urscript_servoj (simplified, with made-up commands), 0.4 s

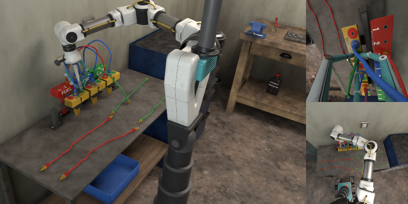R joints 96 24 -106 85 100 -87 102, 605 -113 176, -15 -12 -98, 74 -67 -3, 17, tips 0 -15 199, 12 7 199, -13 8 199. Torso joints 435. Base. Camera -289 876 929, 38 -76 -53, -87 -49 8
servoj([1.6671, 0.4107, -1.8520, 1.4875, 1.7377, -1.5133, 1.7826])
rq_move(231)
set_thumb([0.000, -0.015, 0.199])
set_index([0.012, 0.007, 0.199])
set_middle([-0.013, 0.008, 0.199])
set_torso([0.435])
set_base([0.000, 0.000, 0.0000])

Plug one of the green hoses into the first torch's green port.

servoj([1.6754, 0.5635, -1.8394, 1.7118, 1.6183, -1.3463, 1.8707])
rq_move(225)
set_thumb([0.000, -0.017, 0.199])
set_index([0.014, 0.009, 0.200])
set_middle([-0.014, 0.009, 0.200])
set_base([0.000, 0.000, -0.0001])
